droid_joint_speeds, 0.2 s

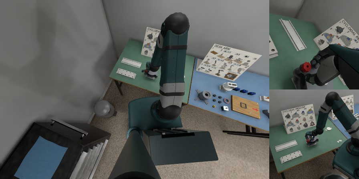R joints 2 47 128 -32 0, 516 -1 129, 0 0 -100, 100 -3 0, 29, tips 15 24 124, 21 70 125, 4 67 124. Torso joints 801. Base. Camera -6 168 927, 36 -2 -93, -7 -100 0

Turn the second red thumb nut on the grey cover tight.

[-0.16, 0.00, -0.05, 0.03, 0.01, 0.70, 0.000, 0.000, 0.000, -0.004, -0.007, 0.001, 0.001, 0.009, 0.004, 0.000, 0.000, 0.000, 0.00]
